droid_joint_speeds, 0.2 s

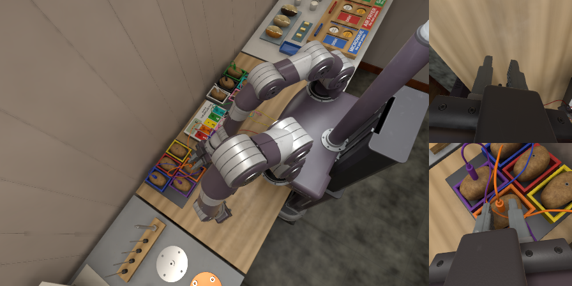R joints -58 47 28 80 1 -25 -3, 382 318 83, 42 65 -63, 85 -52 3, 26. L joints 65 7 39 115 0 31 0, 161 402 117, -9 -19 -98, 91 -42 0, 25. Torso joints 776. Base. Camera 49 451 1017, 30 -26 -92, -83 -54 -12

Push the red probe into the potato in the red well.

[0.04, -0.62, 0.06, 0.56, 0.11, 0.31, -0.07, 0.73, -0.23, -0.19, -0.02, 0.20, 0.04, 0.06, 0.06, 0.73, 0.000, 0.000, 0.000, 0.00]
